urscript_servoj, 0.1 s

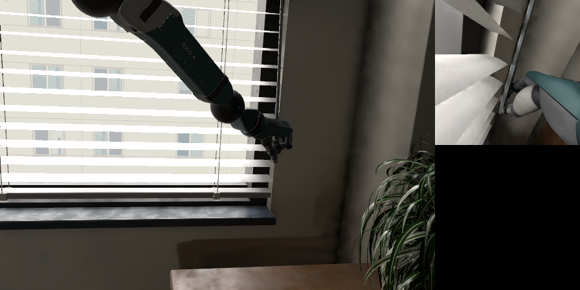R joints -27 98 34 -13 33, 775 393 930, 26 50 -83, 96 -1 29, 0, tips 6 39 124, 24 56 126, 7 45 70. Torso joints 870. Camera 438 -587 1166, 18 96 -21, 98 -17 6
servoj([-0.4647, 1.7112, 0.5857, -0.2208, 0.5840])
rq_move(255)
set_thumb([0.006, 0.039, 0.124])
set_index([0.024, 0.056, 0.126])
set_middle([0.007, 0.045, 0.070])
set_torso([0.870])

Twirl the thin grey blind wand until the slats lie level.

servoj([-0.4658, 1.7122, 0.5846, -0.2217, 0.5846])
set_thumb([0.015, 0.045, 0.123])
set_index([0.021, 0.049, 0.124])
set_middle([0.007, 0.045, 0.069])
